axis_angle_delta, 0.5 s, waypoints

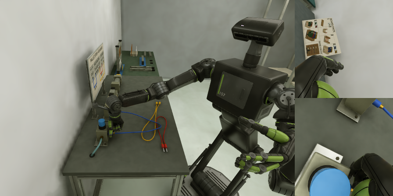R 643 -298 872, 33 33 -88, -53 -71 -47, 6, tips 16 32 118, 17 62 121, 7 45 66, -10 41 61, -22 40 54. L 498 278 1261, 64 -76 13, -76 -60 25, 96, tips 15 12 123, 21 -106 124, 4 -106 125, -13 -107 122, -28 -104 102. Base. Camera 874 416 1540, -47 -73 -49, -85 52 4

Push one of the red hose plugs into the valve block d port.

right position: -1.8 -0.5 2.4; rotation: -0.02 -0.14 0.99 0.4; gripper: 5.0; thumb: -0.1 -3.0 0.6; index: -0.2 2.9 0.4; middle: -0.1 -0.1 0.8; ring: 0.0 -0.1 0.5; little: 0.0 -0.1 0.5
left position: 0.2 -0.1 -0.1; rotation: 0.80 0.60 -0.02 0.1
base: 0.0 0.0 0.0
